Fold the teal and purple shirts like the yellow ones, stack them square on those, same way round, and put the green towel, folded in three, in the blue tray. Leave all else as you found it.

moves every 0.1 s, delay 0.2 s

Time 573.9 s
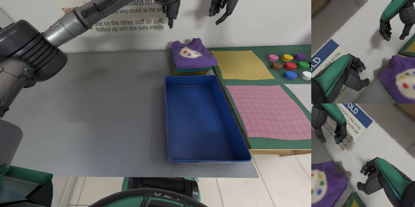C557 R559545380490592537459462583030t515525624i521570625m504570625r488570621l472572610e603527265 L514545378506593537469537413030t515476624i521431625m504431625r487430622l473429609e429530300 E509543

hold
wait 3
R498502497500501500500 L494499492499499500500
R495504493501503501500e506498494 L487497483499498500500
R492507489502505502500e510499490 L478494472498497499500
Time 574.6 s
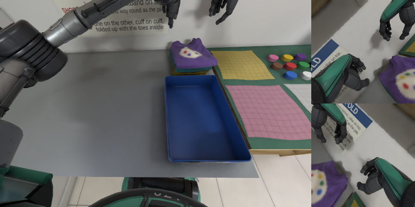C557 R559545380490592537459462583030t515525624i521570625m504570625r488570621l472572610e603527265 L514545378506592538469537413030t515476624i521431625m504431625r487430622l473429609e428530300 E509543

R490507486503506503500 L471491465497497499500
R490511485502507503500 L467492462495497500500
R490511486502507503500 L467494462495496500500
R490513487502507502500 L466497463495496500500e467496485
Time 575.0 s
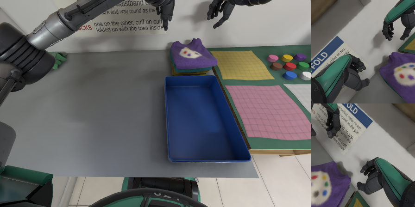C557 R556548376490591540466459585030t515525624i521570625m504570625r488570621l472572610e607527261 L504543366506593535472535411030t515476624i521431625m504431625r487430622l473429609e417530297 E509543

R491514488502507502500 L465499464495496500500
R491515489501507502500 L463500465494496500500
R492517491501507502500 L462503466494496500500
R492518492501507502500 L461505467494495500500
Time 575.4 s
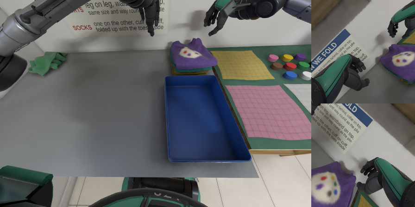C557 R552553371491590544477456586030t515525624i521570625m504570625r488570621l472572610e609530258 L491542351505595530478530407030t515476624i521431625m504431625r487430622l473429609e403529290 E509543

R492518492501507502500 L462505468494495500500
R494514493501505501500 L469504473495496500500
R495511495501504501500 L477502480496498500500
R498506498 L488502489497499500500
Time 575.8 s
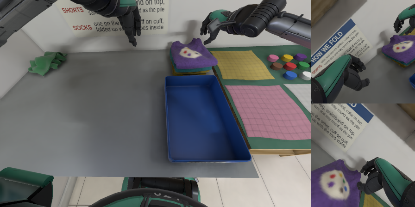C557 R549560368493589546486454588030t515525624i521570625m504570625r488570621l472572610e609535258 L476543338503597524484524404030t515476624i521431625m504431625r487430622l473429609e391530280 E509543

R499503499
hold
L500499500
hold
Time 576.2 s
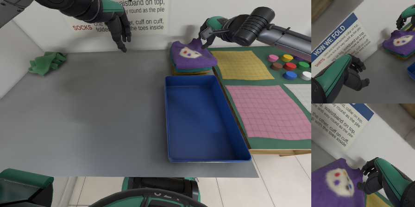C557 R549563367494588547489453588030t515525624i521570625m504570625r488570621l472572610e609536258 L471544334503598521485521403030t515476624i521431625m504431625r487430622l473429609e388530277 E509543

Rt504502501i500504501
Rt528515498i501523500m500513503r499505502
Rt547535485i503549491m499541502r498523502l497510499 L500500500
Rt547552468i505558479m500561493r496553493l493525495
